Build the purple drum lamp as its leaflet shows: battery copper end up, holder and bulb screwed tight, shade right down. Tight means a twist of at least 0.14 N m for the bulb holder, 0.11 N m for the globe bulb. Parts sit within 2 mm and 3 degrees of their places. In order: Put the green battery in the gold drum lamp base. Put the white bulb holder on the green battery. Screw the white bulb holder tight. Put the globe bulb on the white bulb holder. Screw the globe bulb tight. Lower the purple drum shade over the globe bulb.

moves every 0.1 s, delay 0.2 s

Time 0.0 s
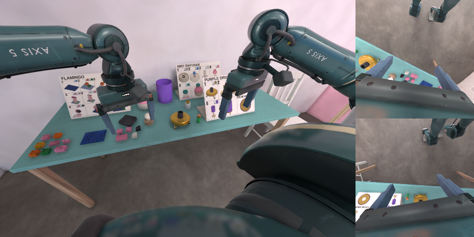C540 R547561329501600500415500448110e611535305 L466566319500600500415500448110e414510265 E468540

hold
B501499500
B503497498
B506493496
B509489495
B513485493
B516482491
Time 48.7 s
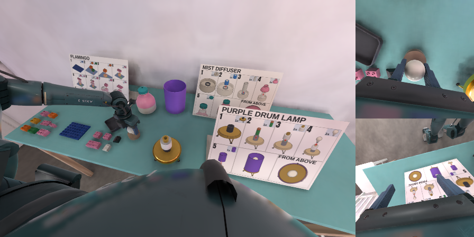C548 R604558266500600499403500525110e631531202 L440635345500600500589500455044e390540304 E514549

L512457494499473500500
L519449490500471500500
L524446486500470500500
L527448484499470500500
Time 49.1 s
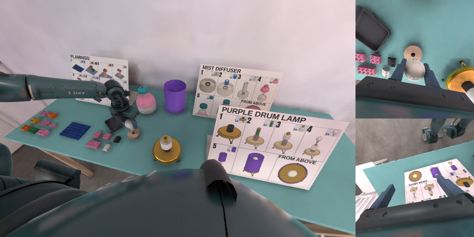C548 R604558266500600499403500525110e632531202 L442620344500600500598500478044e387536301 E514549

L531454483499469500500e510481508
L534463481499467500500
L537477479499466500500
L540489477499465500500
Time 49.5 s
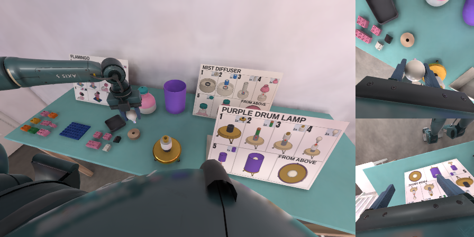C548 R604558266500600499403500525110e632532202 L453599337500600500598500521044e388529301 E514549

L544499475500465500500
L548505472500466500500
L550510471500467500500e545492528
L548513472499469499500e547493525
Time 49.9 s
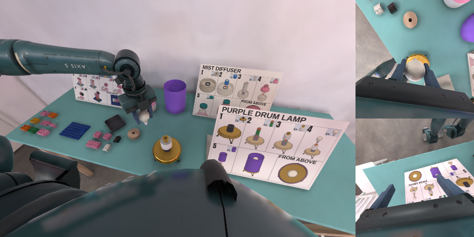C548 R604558266500600499403500525110e632532203 L470592328500600500576500566044e398524309 E514549

L531509482499480499500e531497515
L511503493500492499500
hold
hold
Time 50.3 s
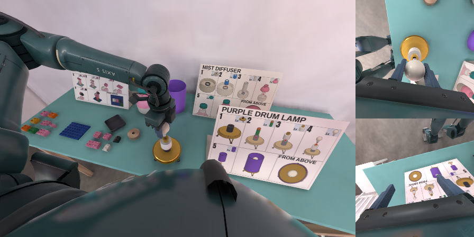C548 R604558266500600499403500525110e631532203 L487597317499600500544501590044e415521319 E514549

hold
hold
L499505501
L498509502
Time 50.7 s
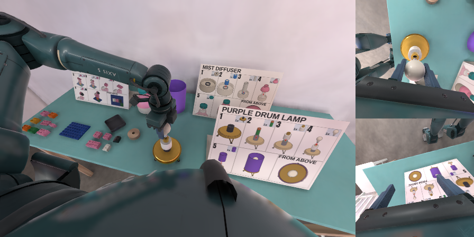C548 R604558266500600499403500525110e632532203 L488597317500600500543500590044e415522319 E514549

L498510501
L500509500
L500508500
L500508500
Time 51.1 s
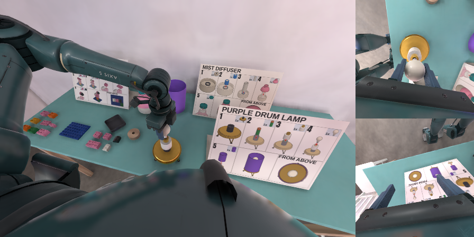C548 R604558266500600499403500525110e632532203 L487599317500600500543500590044e415523319 E514549

L500505500
hold
hold
L500502501500523500500
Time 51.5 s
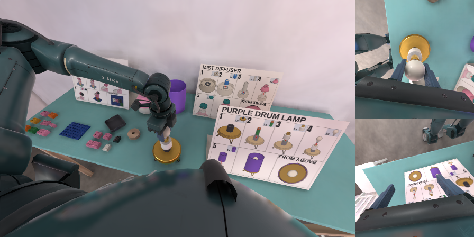C548 R604558266500600499403500525110e632532203 L488602317500600500543500590044e415525320 E514549

L500502501500545500500
L499502501500555500500e501500500
L499502501500557500500
L500502501501557500500
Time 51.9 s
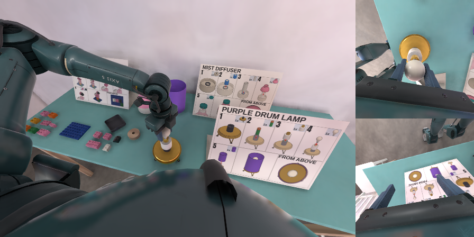C548 R604558266500600499403500525110e632532203 L488602317500600500568500573044e415525320 E514549

L500502501501557500500
L500502501500557500500e501501501
L499502501500556500500
L499502501500557500500
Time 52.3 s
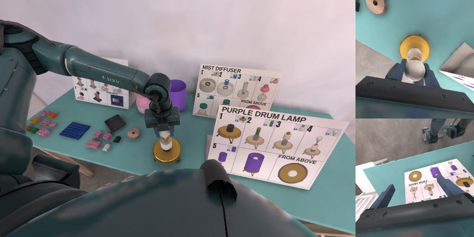C548 R604558266500600499403500525110e632532203 L488602317500600500600500501044e415525320 E514549

L500502501500557500500e501500500
L500502501501557500500
L500502501501556500500
L499502501500557500500e500501500
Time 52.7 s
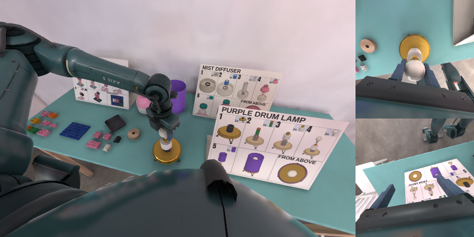C548 R604558266500600499403500525110e631531203 L488602317500600500570500429044e415526320 E514549

L499502501500557500500
L499502501500557500500
L499502501500557500500e500500500
L500502501500557500500
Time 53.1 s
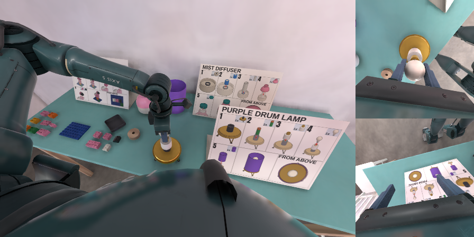C548 R604558266500600499403500525110e632532203 L488602317500600500497500400044e415525320 E514549

L500502501501557500500
L500502501500557500500
L500502501500557500500e499499500
L500502501500556500500
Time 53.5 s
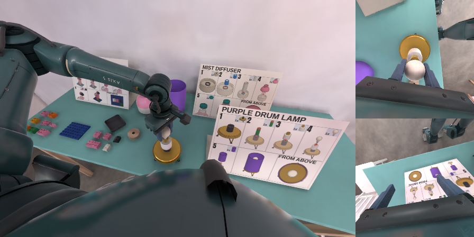C548 R604558266500600499403500525110e632532203 L488602317500600500425500434044e415526320 E514549

L500502501500557500500
L500502501500557500500e498500500
Re500499499 L500502501500557499500
L500502501500556500500
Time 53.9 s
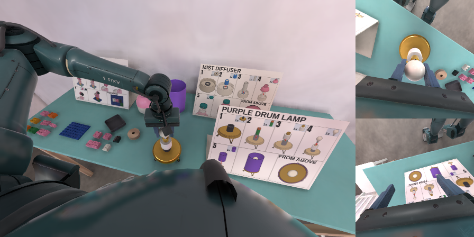C548 R604558266500600499403500525110e632532203 L488602317500600500400500508044e415526320 E514549

L500502501500557500500
L500502501500557500500
L500502501500553500500e499499500
L500502501500534500500
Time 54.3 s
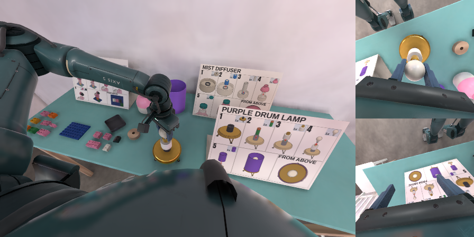C548 R604558266500600499403500525110e632532203 L488603317500600500437500578044e415526320 E514549

L500502501500514500500
hold
hold
L500502501500501500512
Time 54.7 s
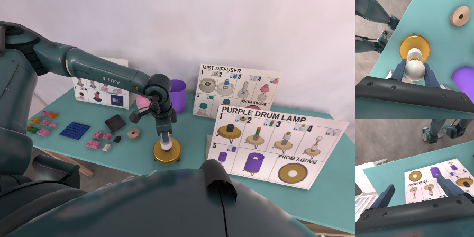C548 R604558266500600499403500525110e632532203 L488603317500600500482500598044e415526320 E514549

hold
hold
hold
L500500500500496500500
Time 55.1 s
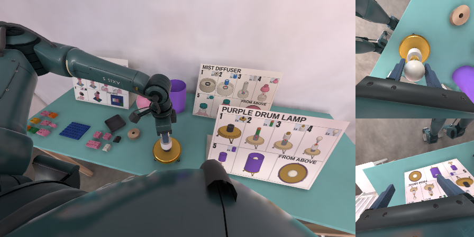C548 R604558266500600499403500525110e632532203 L487603317500600500483500599054e415526320 E514549

L500500500500476500500
L500500500500456500500
L500500500500445500500e500499500
L500500500500442500500
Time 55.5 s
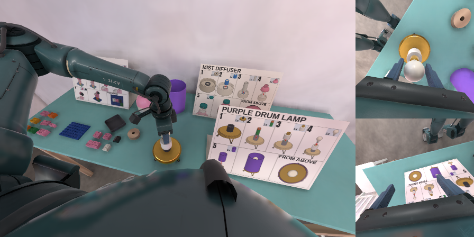C548 R604558266500600499403500525110e632532203 L488603317500600500470500595056e415526320 E514549

L500499500500442500500
L500500500500442500500e500499500
L500500500500442500500
L500500500500442500500
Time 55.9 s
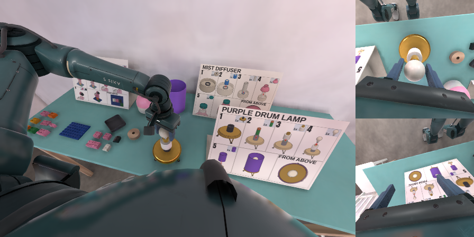C548 R604558266500600499403500525110e632532203 L488603317500600500410500544056e415527320 E514549

L500500500500442500500e500499500
L500500500500442500500
L500499500500442500500
L500500500500442500500e500500500
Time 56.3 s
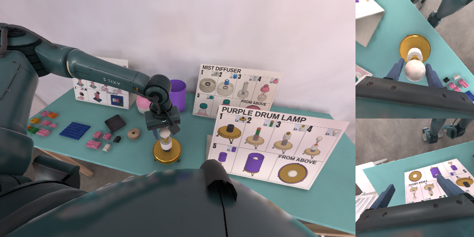C548 R604558266500600499403500525110e632532203 L487603317500600500407500463056e415526320 E514549

L500500500500443500500
L500500500500442500500e501498500
L500499500500442500500
L500499500500442500500
